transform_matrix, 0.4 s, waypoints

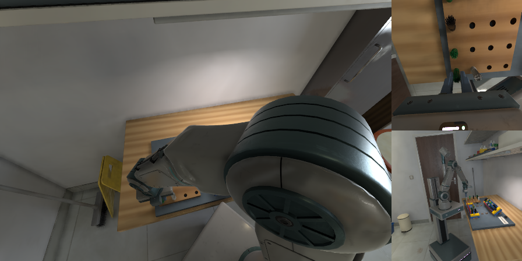R 18 405 75, 0 0 -100, 80 -59 0, 16. Base. Head 40 50. Camera -18 200 671, 49 41 -77, 64 -77 0
matrix: 0.595 0.804 0.004 0.018 0.804 -0.595 -0.002 0.405 0.001 0.005 -1.000 0.075; gripper: 0.016
base: 0.000 0.000 0.000
head: 0.699 0.877

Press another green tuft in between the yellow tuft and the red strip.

matrix: 0.595 0.804 0.003 0.020 0.804 -0.595 -0.003 0.403 -0.001 0.004 -1.000 0.101; gripper: 0.000
